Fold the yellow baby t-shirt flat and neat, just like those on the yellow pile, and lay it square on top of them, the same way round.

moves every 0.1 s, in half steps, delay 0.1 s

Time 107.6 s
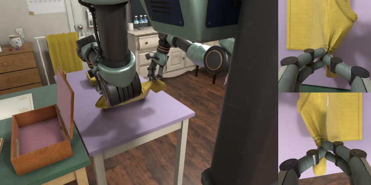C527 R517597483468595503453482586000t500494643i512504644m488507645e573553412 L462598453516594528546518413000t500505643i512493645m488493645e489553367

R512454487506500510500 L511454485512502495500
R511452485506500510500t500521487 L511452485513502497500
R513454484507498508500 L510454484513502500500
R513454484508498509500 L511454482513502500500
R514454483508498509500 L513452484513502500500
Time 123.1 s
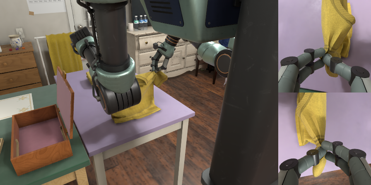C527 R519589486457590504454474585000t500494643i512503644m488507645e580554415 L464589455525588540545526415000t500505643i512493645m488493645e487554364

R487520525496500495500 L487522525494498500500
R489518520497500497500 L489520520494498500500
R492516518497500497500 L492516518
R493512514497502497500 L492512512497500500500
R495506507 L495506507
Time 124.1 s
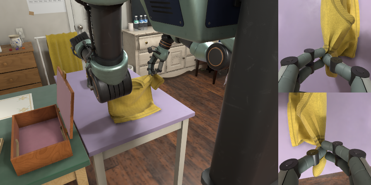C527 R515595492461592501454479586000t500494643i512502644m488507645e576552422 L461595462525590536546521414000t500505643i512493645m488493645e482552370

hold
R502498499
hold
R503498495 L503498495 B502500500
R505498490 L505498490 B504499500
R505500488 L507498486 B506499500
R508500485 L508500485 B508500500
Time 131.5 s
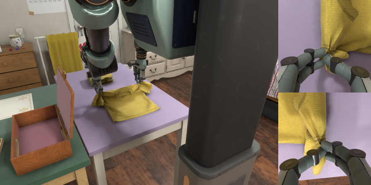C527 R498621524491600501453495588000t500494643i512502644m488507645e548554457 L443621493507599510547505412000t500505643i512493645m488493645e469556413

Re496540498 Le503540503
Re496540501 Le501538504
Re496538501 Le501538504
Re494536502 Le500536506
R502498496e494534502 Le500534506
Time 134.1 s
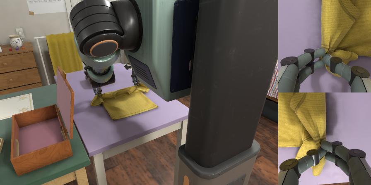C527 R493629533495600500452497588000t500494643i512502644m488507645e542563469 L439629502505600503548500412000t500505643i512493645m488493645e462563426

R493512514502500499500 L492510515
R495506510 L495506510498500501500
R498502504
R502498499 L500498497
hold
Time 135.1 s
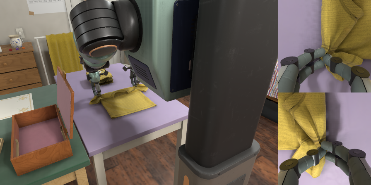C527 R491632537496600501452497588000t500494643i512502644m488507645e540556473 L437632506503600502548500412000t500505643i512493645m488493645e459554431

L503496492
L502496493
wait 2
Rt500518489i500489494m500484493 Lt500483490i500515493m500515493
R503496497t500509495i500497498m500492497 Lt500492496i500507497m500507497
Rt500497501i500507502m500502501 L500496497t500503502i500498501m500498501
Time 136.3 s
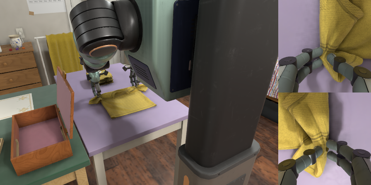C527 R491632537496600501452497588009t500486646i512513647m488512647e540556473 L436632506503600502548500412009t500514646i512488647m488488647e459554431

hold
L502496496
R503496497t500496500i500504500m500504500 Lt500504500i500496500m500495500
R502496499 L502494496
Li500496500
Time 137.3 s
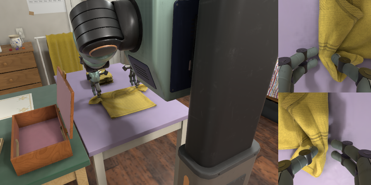C527 R491631537496600501452497588024t500479646i512520647m488520647e540555474 L436632506503600502548500412025t500521645i512480647m488479647e459553431

Lm500497500
Ri500502500
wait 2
R503496497t500495500i500504500m500504500 Lt500504500i500496500m500496500
L502496496
Lt500504500
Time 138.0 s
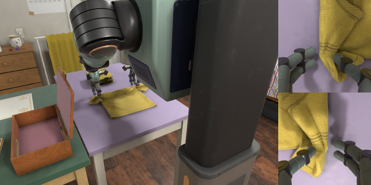C527 R490631537496600501452497588035t500474646i512525647m488526647e540554474 L436631506503600502548500412034t500526645i512475647m488475647e459552432

L500494494
hold
hold
R502488496 L503490495
R503478497501500502500 L502478496501500502500
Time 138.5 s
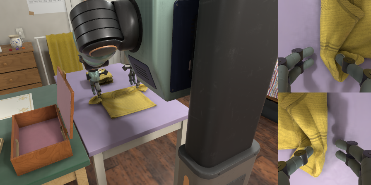C527 R491631537496600501452497588040t500471646i512527647m488528647e540554474 L436631506503600502548500412039t500529645i512472647m488473647e459552431

R503470497503500503500 L502470496504500502500
R502468496 L500468497504500502500
R500466497503500503500 L502468499504500502500
R500468500 L500468500504500502500
R500470500501500502500 L500470500503500500500
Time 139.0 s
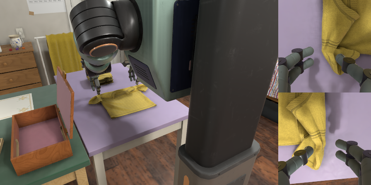C527 R490624538493600503453494588040t500471646i512527647m488528647e541559471 L436624507502600505548503412039t500529645i512472647m488473647e461559428

R498468501504500502500 L500470500503500500500
R502470499504500502500 L500468500504500502500
R502468499503500503500 L499468498504500502500
R502476499 L499476498503500500500
L500488497
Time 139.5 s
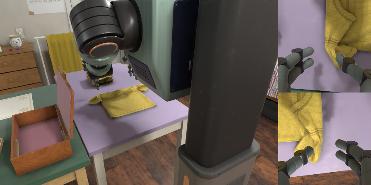C527 R490616538491599505453491588040t500471646i512527647m488528647e541561470 L435616508501600508548507412039t500529645i512472647m488473647e462561428

R502496499
hold
hold
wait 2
L502498499
hold
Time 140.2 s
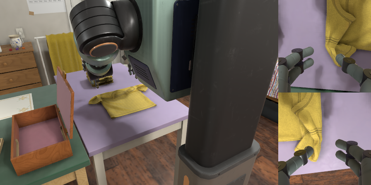C527 R490615539491600505453491588040t500471646i512527647m488528647e541561470 L435615508501600508548507412039t500529645i512472647m488473647e462560428

hold
hold
R500498487501500504500t500503499i500498499m500497499 L510498494504500499500t500498500i500502500m500502500
R499500477501500507500t500508498i500494499m500494498 L519500489507502496500t500493499i500506499m500505499
R498502467501498510500t500503499i500498499m500497499 L527502482510502494500t500499500i500502500m500501500
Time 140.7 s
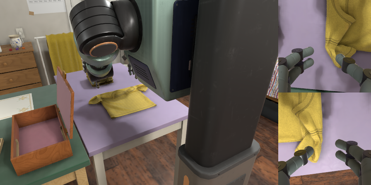C527 R489616537489599505453490588035t500473645i512526646m488526646e542564468 L437616507503599511547508412036t500527645i512474647m488474647e464564426

R496502464501498510500t500510497i500493498m500492498 L528502481512502492500t500491498i500508498m500508498
R496508461500498513500t500501501i500498501m500499501 L531508481512502492500t500498500i500503500m500502500
R496512461499498514500t500502501i500497501m500497501 L531512481513502491500t500496500i500505500m500504500
R497516463500498516500t500501502i500498501m500498501 L531516481515502490500t500498501i500503501m500503501
R498518464500498516500t500503501i500496501m500496501 L528518481515504490500t500497501i500504501
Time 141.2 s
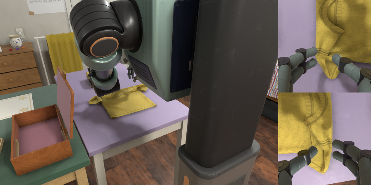C527 R488618527476597505453484587026t500478645i512521646m488521646e545575458 L445619503511597523547516413025t500521645i512480646m488479646e470575416

R501522467502498514500t500504500i500495500m500495500 L524520482516504491500t500496500i500505500m500504500
R502522472502498514500t500505500i500495500m500495500 L520522483515502493500t500496500m500505500
R502528475503498513500t500505499i500496499m500496499 L518528484513502494500t500497499i500503499m500502499
R502532477503498510500t500512496i500491497m500491497 L517532486512502495500t500489496i500509497m500508497
R501534480502498509500t500503499i500497499m500497499 L514534488509502495500t500498499i500503499m500502499
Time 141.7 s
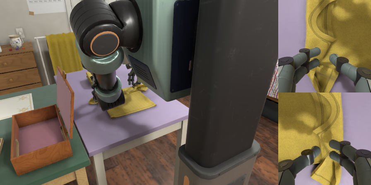C527 R488626520465593507454476585011t500486644i512514646m488514646e550583449 L451626499518592535546524414013t500515644i512486646m488485645e474584407

R503534485502498509500t500508497i500493498m500493498 L511534491509502495500t500491497i500507497m500507498
R502530490502500509500t500495503i500503502m500503502 L506530492509502498500t500504503i500496502m500498502
R503522492502500506500t500495502 L505522493506500498500t500499500i500501500m500500501
R503512495 L505512496t500505503i500495502m500497502
hold
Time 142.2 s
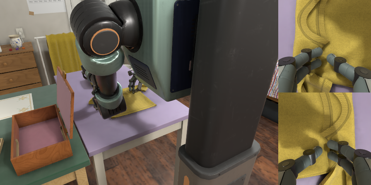C527 R488633517459591508455472585011t500486645i512514647m488514647e554586445 L453633498521589540546527415008t500512644i512488646m488487646e474587402

Ri500501500m500501500
hold
Lt500501500
hold
R500498500 L502498499501502502500
R498498501 L500498500
L500498500500500500500
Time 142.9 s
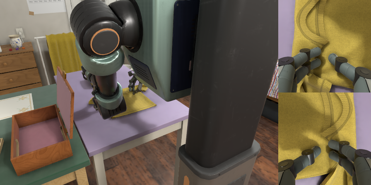C527 R488633517459591508454472585013t500485645i512515647m488515647e553586445 L453633498521589540545528415013t500515646i512486646m488486646e475587402

hold
hold
hold
R497498505501500502500 L497498505503500503500
R492498512505500503500 L492498512505500503500
R492496515507500502500 L492496515505500503500
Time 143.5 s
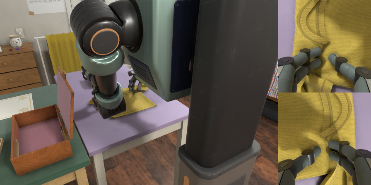C527 R487633519459591509455471584013t500485645i512515647m488515647e553586446 L452633499520589541545529416013t500516646i512486646m488486646e474586403

R492496515507500502500 L492496515505500503500
R492496515507500502500 L493498516507500505500
R492498515505500503500 L492498515507498505500
R492496515505500503500 L492496515505498503500
R492498515507500502500 L492496515504500505500
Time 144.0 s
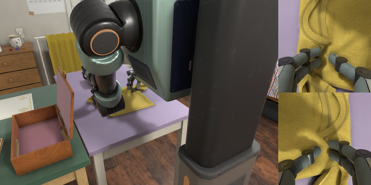C527 R485633523457589514455465582013t500485645i512515647m488515647e552584448 L450633504517587546544535418013t500516646i512486646m488486646e473585404

R492498515507502502500 L492496515504500505500
R492498515506502500500 L493498516504498505500
R490496516 L493498516
R492496518504500499500 L492496518501500504500
R493498516506502500500 L490496516502498506500
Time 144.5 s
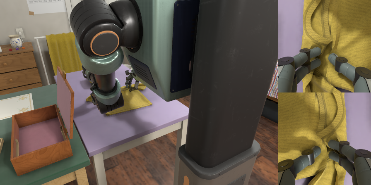C527 R482633528456588518456461581013t500485645i512515647m488515647e551582451 L447633509513586549544539419013t500516646i512486646m488486646e471583408

R492498515506502500500 L492498515502498506500
R490496516 L490496516
R492496518504500499500 L490496516503498503500
R493496519506502500500 L490498516502498506500
R493498516504502499500 L493498516
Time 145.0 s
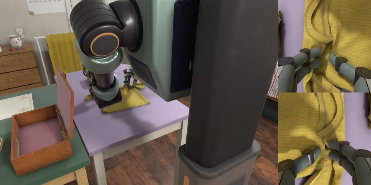C527 R479633534457587523457458580013t500485645i512515647m488515647e549580454 L444633514509586550543542420013t500516646i512486646m488486646e470580411

R492496518504502499500 L492496518501498504500
R490496516504500499500 L489496518502498506500
R492498518506500500500 L490498516
R493498516 L492496515503498503500
R498496510503502500500 L494498508
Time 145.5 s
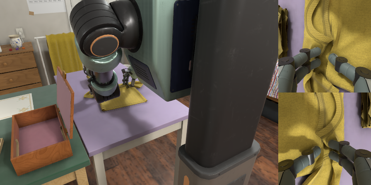C527 R477633539457586527457455578013t500485645i512515647m488515647e547576458 L441632519505586551542545421013t500516646i512486646m488486646e468576415

hold
R500498497
hold
hold
R503500495499500498500 L503500495498500501500
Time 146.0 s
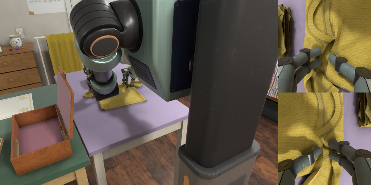C527 R476633540458586528458454578013t500485645i512515647m488515647e547576458 L441632520504585552542546422013t500516646i512486646m488486646e468576415

R503502492 L508502491497500500500m500499500
R506502489496500498500 L511502488496500498500
R508500485496500498500t500499500i500501500m500501500 L511500485496500498500t500502500i500499500
R510498484495500497500t500498500 L511500482495500497500m500499500
R510498484496500495500t500497500i500502500m500502500 L513500481495500497500t500503500i500498500m500498500
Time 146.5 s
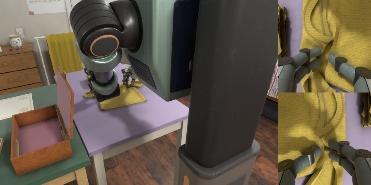C527 R478633538459588525457457580013t500485645i512515647m488515647e547577457 L443633517504587549543543420013t500515645i512485646m488485646e469577414

R510498484495500494500 L514498480493500498500t500503500
R510498484495500494500t500497501 L514498480493500498500t500505501i500498500
R510498484496502495500t500497501i500501500m500501500 L514498480493500498500
R511500482495502497500t500497501i500501500m500501500 L513500478495500497500t500504501m500499500
R513500484495500497500t500497501 L511500480495500497500t500504501
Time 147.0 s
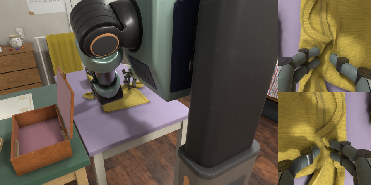C527 R480633534463590522456463582017t500483645i512517647m488517647e547578455 L446633512506590544544537418017t500518645i512483646m488483646e472580412

R512498487496500495500t500496501i500501500m500501500 L511500482496500498500t500504501i500499500m500499500
R509498489496500495500 L511500485496500498500t500504501
R506500492 L508500488496500498500t500504501
R503500495499500498500 L505500493
Lt500504501
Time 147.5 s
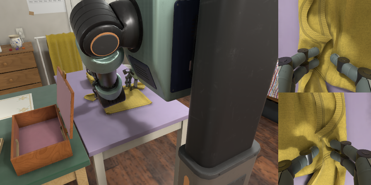C527 R482633531466592519455467583020t500481645i512518647m488518647e547579454 L448633509508591541545533417019t500519645i512482646m488483646e474581411

hold
R502500499
Rt500496501i500502500m500502500 Lt500506501i500498500m500498500
R500498500503500500500t500495501 L502500499500500503500
R498498501506502500500t500494501i500503500m500503500 L500498500501498504500t500508501i500496500m500496500
R498500501500502497500t500494500 L500500503496498501500t500508501
R498502501493500495500t500494500i500503500m500503500 L498502504490500498500t500509501i500496500m500496500
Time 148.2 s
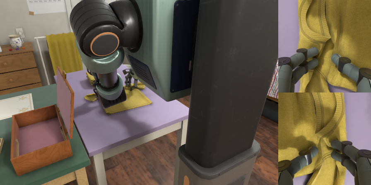C527 R482633531467592520456466583024t500479646i512520647m488520647e547578454 L449633509506591540545533417025t500522645i512480646m488480647e474580412

R497502505491500492500t500494500i500502500m500502500 L495504507486500496500t500508501m500497500
R497502505488500492500t500493501i500503500m500502500 L495504507483498496500t500509501i500496500m500496500
R498502504487500490500i500502500m500502500 L497504505483498496500t500509501
R500502503487502490500t500492501i500504500m500504500 L497504503485500495500t500510501i500495500m500495500
R500502500491502492500 L499504498489500496500i500497500
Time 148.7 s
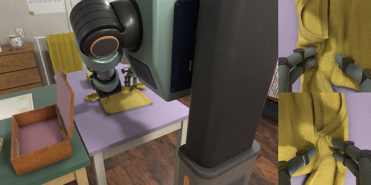C527 R482634532474596510453478586031t500475645i512523647m488522647e543570463 L448633511510596528546520414037t500529645i512475647m488475647e468571420

R503502497493500495500t500491501i500505500m500505500 L500504497493500498500t500510501i500495500m500495500
R503500495t500491501 L502502496496500498500
R502500496496500498500t500490501i500505500m500505500 L503502495496500498500t500510500i500495500m500495500
R502502496496500498500t500491501 Lt500509500
R502502496496500498500t500491500i500505500m500505500 L502502496499500498500t500510500i500495500m500495500
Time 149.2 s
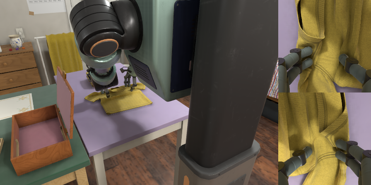C527 R482634532478597504453485587045t500467645i512529647m488528647e542566466 L448633510512597522547513413051t500537645i512469647m488469647e467569423

Rt500492500m500504500 L502502496499500498500
R503502495499500498500t500491500i500505500m500506500 L502502496497500500500t500508500i500495500m500495500
R503500495499500498500 L502502496497500500500m500496500
R502500496497500500500t500491500i500506500m500506500 L502502496499500498500t500507500i500495500m500494500
R502500496497500500500 L502502496499500498500t500505500
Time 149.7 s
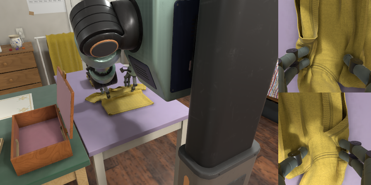C527 R482634532479598502453488588059t500458645i512535647m488535647e542564468 L448634510514597519547511412064t500544645i512463647m488463647e466567423

R502500496499500498500t500493500i500506500m500505500 Lt500506500i500495500m500495500
R502500496499500498500 L502500496497500500500m500496500
R503500495t500494500i500505500m500505500 L500500494t500507500i500495500m500495500
R503500495500500500500t500496500m500504500 Lt500505500
R502500496499500498500t500495500i500505500m500506500 L502500496500500500500t500506500i500495500m500495500
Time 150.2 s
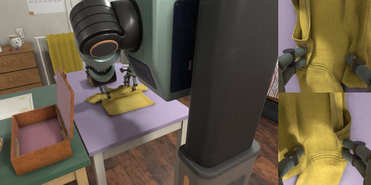C527 R482634531481598500453491588073t500451645i512542647m488541647e541563468 L448634509515597517547508412076t500550645i512457647m488457647e465566424

R502500496 Li500496500
Rt500495500i500505500m500506500 L502500496499500498500t500506500i500495500m500495500
R505498496500500500500 Lt500504500i500496500m500496500
Rt500494500i500505500m500505500 L502500496t500505500i500496500m500495500
R502498496500500500500i500504500 L502500496500500500500t500504500i500496500m500496500
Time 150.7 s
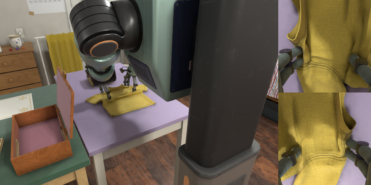C527 R483634531482598498453493588084t500447645i512547647m488548647e541562469 L449634509516597516547507412086t500554645i512451647m488451647e465566424

R502498496t500495500i500505500m500504500 L503500495t500504500i500496500m500496500
R502498496t500496500i500504500m500504500 L500500494500500500500t500505500i500496500m500496500
R503498495500500500500t500496500i500504500m500504500 L502500496i500496500
Rt500495500i500504500m500505500 L502500496500500500500t500506500i500496500m500496500
Ri500504500 Li500496500m500496500
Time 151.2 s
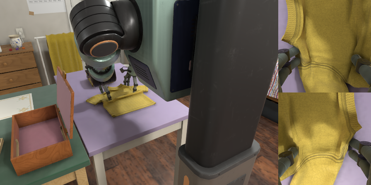C527 R483634530482598498453493588095t500441645i512553647m488553647e541562469 L449634509516598515547506412096t500559645i512446647m488446647e465566424

R502498496498500501500t500495500i500505500m500505500 L502498496t500506500i500495500m500495500
R503498495t500496499 L503498495
R505498496500500500500t500495499i500505500m500505500 L503500495500500500500t500506499i500495500m500495500
Rt500496499
R502498496t500495499i500505499m500505499 Lt500506499i500495500m500495500
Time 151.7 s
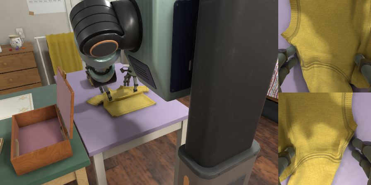C527 R483634530482598497453494588107t500435645i512560647m488560647e541563469 L449634508516598514547505412109t500566645i512439647m488440647e465566424

R503498495500500500500t500496499 L502498496
Rt500494499i500505499m500505499 Lt500506499i500495500m500495500
Rt500495500i500503500m500503500 L502498496500500500500t500505499
R503498495t500495500i500506500m500505500 L502498496t500505500i500496500m500495500
Rt500502501i500503500m500502500 L502498496t500502500i500497500
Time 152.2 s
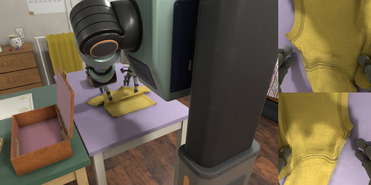C527 R484634530482598497453494588121t500428644i512565646m488566646e542563468 L450634508516598514547505412123t500573644i512433647m488433647e465567424

R503496495499500498500t500500501i500505500m500505500 L503498495t500501501i500496500m500496500
Rt500501501i500502500m500503500 Li500496500m500497500
Rt500496501i500505500m500506500 L502498496t500500502i500496500m500496500
R503498495t500497501 L502498496500500500500t500498502
Lt500497502
